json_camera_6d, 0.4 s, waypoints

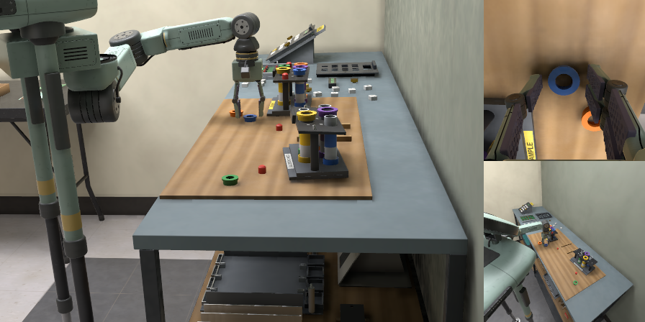R 22 -148 1935, 5 95 31, -99 2 11, 54. Base. Camera 502, -5 -95 -31
{"arm": {"position": [0.022, -0.148, 1.935], "rotation": [-0.097, 0.317, -0.944, -0.994, 0.015, 0.107], "gripper": 0.054}, "base": [0.000, 0.000, 0.000]}

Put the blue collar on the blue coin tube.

{"arm": {"position": [0.023, -0.143, 1.937], "rotation": [-0.097, 0.316, -0.944, -0.994, 0.016, 0.107], "gripper": 0.009}, "base": [0.000, 0.000, 0.000]}
